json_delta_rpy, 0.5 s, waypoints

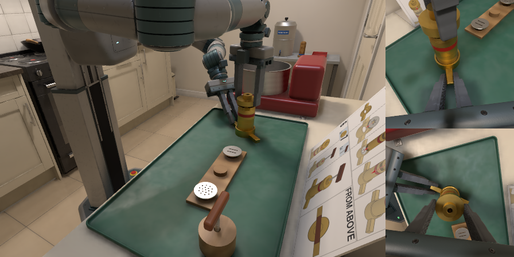R 603 -138 933, 0 0 -100, 79 -62 0, 65. L 564 -83 826, 40 -56 -73, -81 -58 0, 18. Base. Camera 599 -867 1210, -22 86 -47, 97 22 -4

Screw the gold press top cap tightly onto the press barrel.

{"right": {"position": {"x": 0.8, "y": 0.0, "z": -10.5}, "grip": 0.43}, "left": {"position": {"x": 0.4, "y": 0.4, "z": 0.1}, "rotation": {"roll": 0.1, "pitch": 0.0, "yaw": 0.4}, "grip": 0.00}, "base": {"forward": 0.0, "left": -0.1, "turn_left": 0.0}}
